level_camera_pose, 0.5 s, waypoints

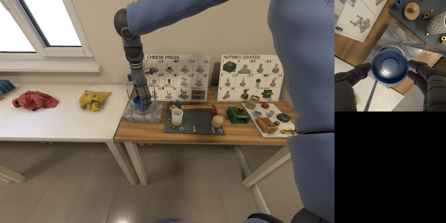R -142 412 557, 0 100 0, 49 0 -87, 92, tips 0 -59 177, 15 54 178, -15 56 178. Base. Head -6 42. Camera 1350, 0 68 74, 100 0 0
R464603389500600500549500413092t500500500i500500500m500500500 B500500500 E500500

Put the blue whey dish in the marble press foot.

R465606389501600502549501413077t500516499i500486499m500488499
